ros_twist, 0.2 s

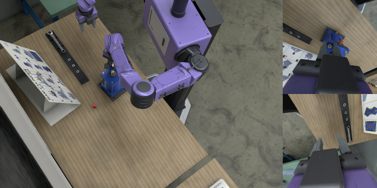R 401 -220 262, 0 0 -100, 100 6 0, 52. L 342 -18 172, 0 0 -100, -60 80 0, 22. Base. Camera 667 755 1688, -24 -34 -91, -91 40 9

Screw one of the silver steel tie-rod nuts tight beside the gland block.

right_twist: {linear: {x: 0.000, y: 0.000, z: 0.000}, angular: {x: 0.00, y: 0.00, z: 0.00}}
right_gripper: {position: 0.052}
left_twist: {linear: {x: -0.001, y: 0.000, z: 0.003}, angular: {x: 0.00, y: -0.01, z: 2.10}}
left_gripper: {position: 0.022}
cmd_vel: {linear: {x: 0.000, y: 0.000}, angular: {z: 0.00}}
